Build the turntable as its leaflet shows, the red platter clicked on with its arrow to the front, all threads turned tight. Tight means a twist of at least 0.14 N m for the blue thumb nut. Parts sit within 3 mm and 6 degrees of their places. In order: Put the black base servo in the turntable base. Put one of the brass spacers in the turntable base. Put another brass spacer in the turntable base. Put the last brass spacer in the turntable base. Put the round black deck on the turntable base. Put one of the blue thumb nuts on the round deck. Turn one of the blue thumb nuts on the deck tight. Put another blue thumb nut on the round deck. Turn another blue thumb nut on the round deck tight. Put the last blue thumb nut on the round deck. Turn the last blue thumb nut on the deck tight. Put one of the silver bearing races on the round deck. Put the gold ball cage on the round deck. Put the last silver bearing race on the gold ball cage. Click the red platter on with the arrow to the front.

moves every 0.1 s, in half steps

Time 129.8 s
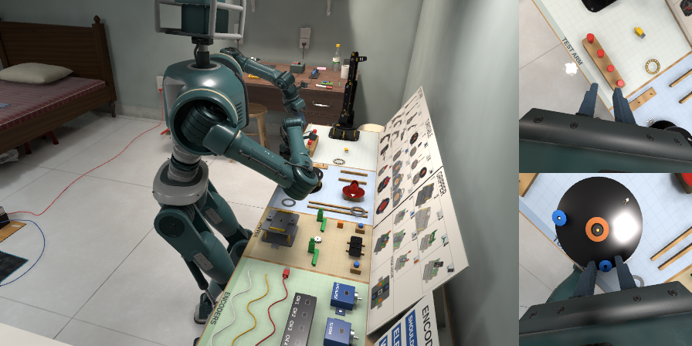C529 R541677561510599510567500426033e532636481 L552657641538591519545500410027e470596675

R498502499482500520500
R498500499488500514500
R499500497493476508500
R500500500499434502500
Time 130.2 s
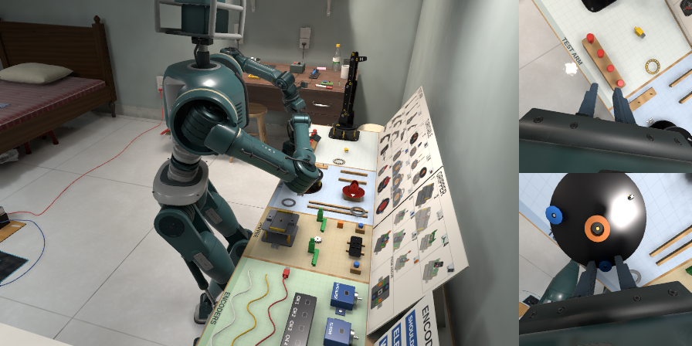C529 R540678561499600500573501431033e534634486 L552657641538591519545500410027e470596675

R500500500501406498500
R500500500500398500500
R500500500502396501500
R500500500502396501500
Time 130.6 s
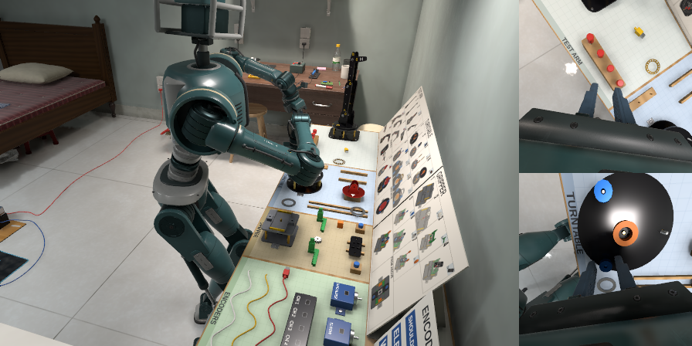C529 R540678561499600500600501499033e537627486 L552657641538591519545500410027e470596675

R501500498502398501500
R500500500502396501500e508482498
R500500500503396499500
R500500500503396499500
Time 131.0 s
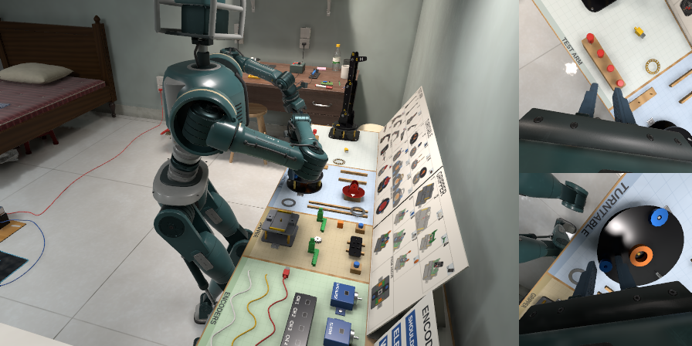C529 R540678561499600500571500570033e539623485 L552657641538591519545500410027e470596675

R500500500500398500500
R500500500500396500500
R500500500502396501500
R500500500502396501500
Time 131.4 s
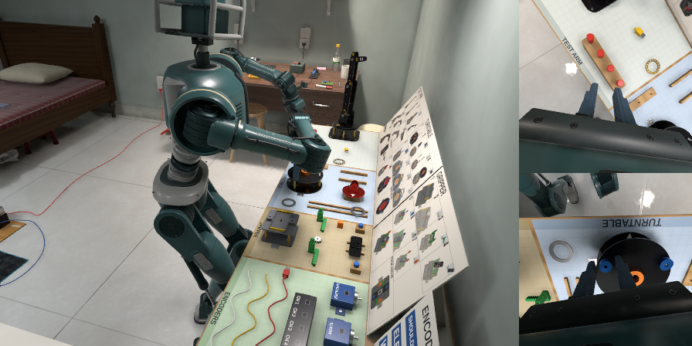C529 R540678561499600500500500600033e541617486 L552657641538591519545500410027e470596675

R500500500502398501500
R500500500502396501500e502490501
R500500500500414500500
R500500500500448500500
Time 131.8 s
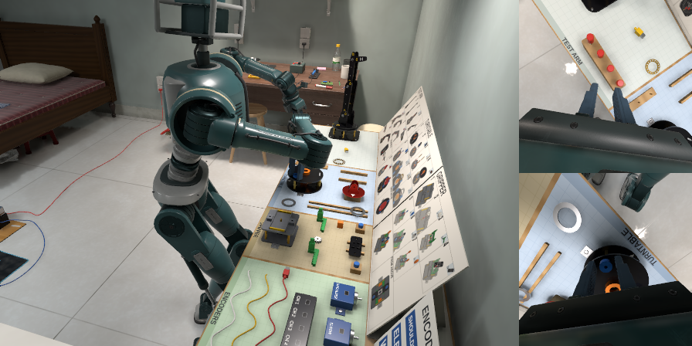C529 R540678561499600500433499574033e541615486 L552657641538591519545500410027e470596675

R500500500500476500500
hold
R500500500500498500500
R500500500500500500477
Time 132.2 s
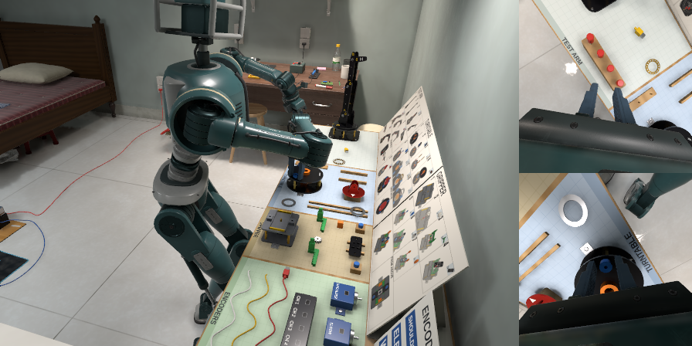C529 R540678561499600500425499566033e542614486 L552657641538591519545500410027e470596675

hold
hold
hold
hold
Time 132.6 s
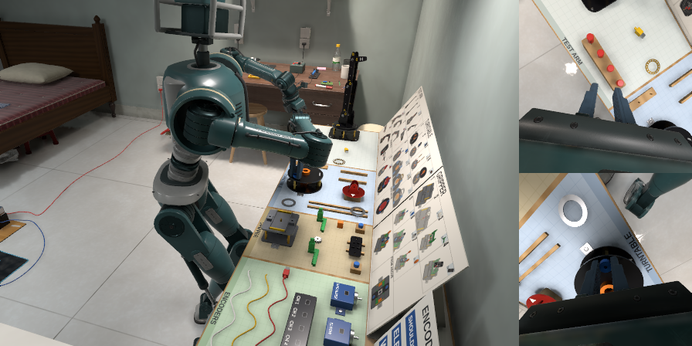C529 R540678561499600500425499567019e542614486 L552657641538591519545500410027e470596675

hold
R500502500501498498500
R500504500500506496500
R500504500500542496500
R500504500499580497500
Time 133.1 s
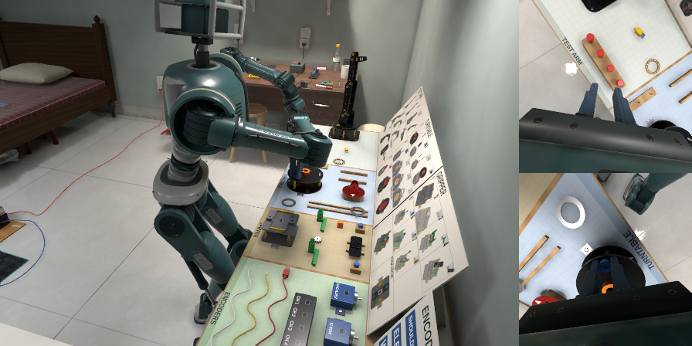C529 R540678561501600500435501576019e541614486 L552657641538591519545500410027e470596675

R500504500500598500500
R500504500500604500500
R500504500500604500500
R501504498500602500500
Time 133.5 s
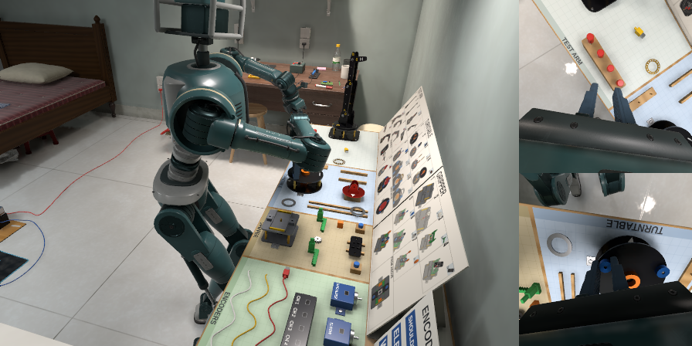C529 R540678561501600500505500600019e541618486 L552657641538591519545500410027e470596675

R501504498500602500500e492526498
R501504498500602500500
R501504498501604498500
R501504498500604500500
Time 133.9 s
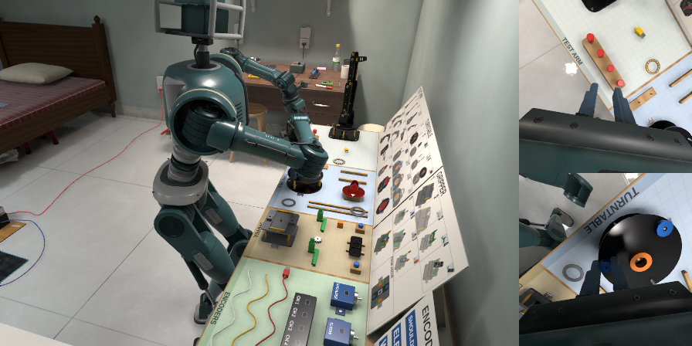C529 R540678561501600500573499569019e539623486 L552657641538591519545500410027e470596675

R501504498500604500500e488530500
R501504498500602500500
R501502498500602500500
R501502498500604500500
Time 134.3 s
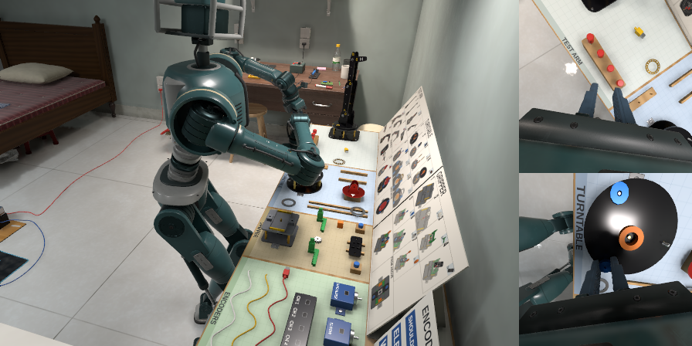C529 R540678561501600500600499499019e537628486 L552657641538591518545500410027e470596675

R501502498500604500500
R500502500501602498500e481534505
R500502500500602500500
R500502500500602500500e495510501
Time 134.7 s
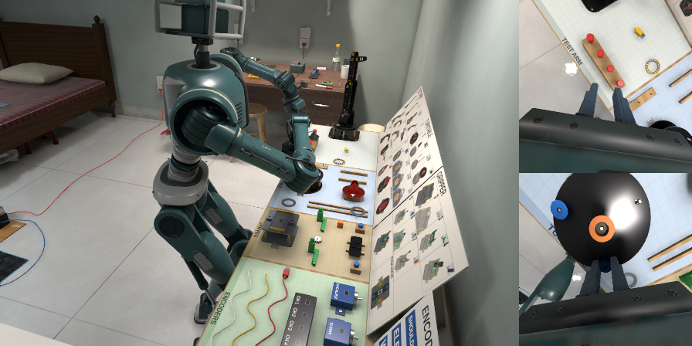C529 R540678561501600500570499429019e533635487 L552657641538591519545500410027e470596675

R500502500500602500500e500500500
R500502500500600500500e501498498
R500502500500602500500e500500500
R500502500500602500500e500500500
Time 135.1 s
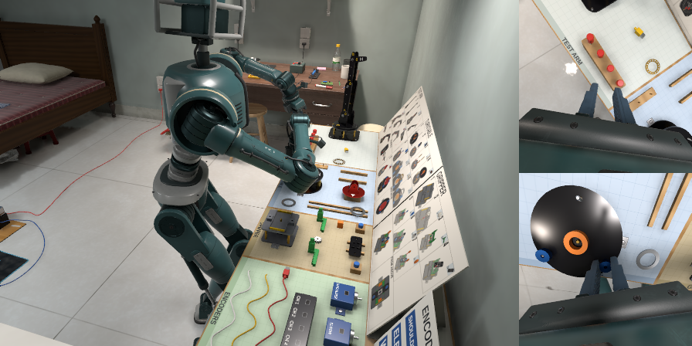C529 R540678561501600500501500400019e533634487 L552657641538591519545500410027e470596675

R500502500501602498500e497504501
R500502500501600498500e500500500
R500502500500600500500
R499502502500598500500
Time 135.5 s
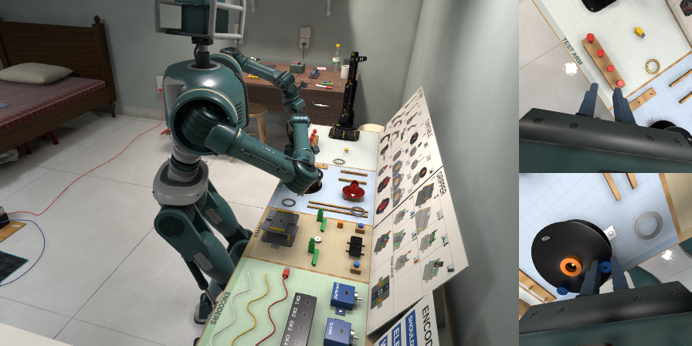C529 R540678561501600500431500428019e533635487 L552657641538591519545500410027e470596675

R499502502500570500500
R499502502500530500510
R499502502500468500508
R500502500500416500500
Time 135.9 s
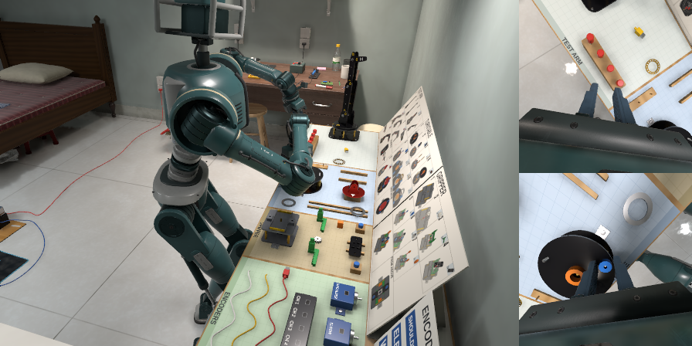C529 R540678561501600499418500443027e532637488 L552657641538591518545500410027e470596675

R501500498500394500500
R500500500500390500500
R500498500499392502500
R500498500499392502500
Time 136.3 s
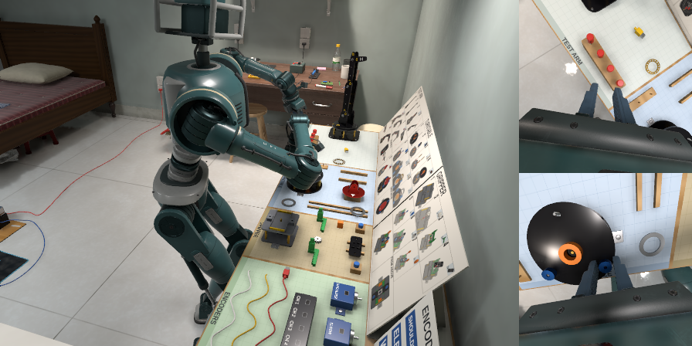C529 R540678561501600499485500401027e536630486 L552657641538591519545500410027e470596675

R500500500500390500500
R500500500500390500500
R500500500499390502500
R500500500499392502500
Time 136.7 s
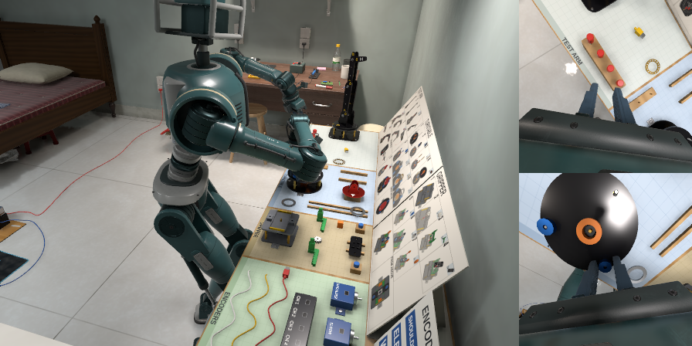C529 R540678561501600499563499422027e539624486 L552657641538591519545500410027e470596675

R500500500500390500500
R500500500500390500500
R498500499499390502500
R500500500499390502500
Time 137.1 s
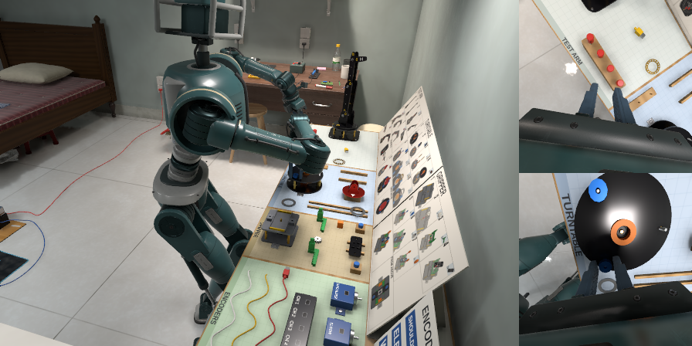C529 R540678561501600499600499494027e541618486 L552657641538591519545500410027e470596675

R500500500499392502500
R500500500500392500500
R500500500502390501500
R500500500499390502500
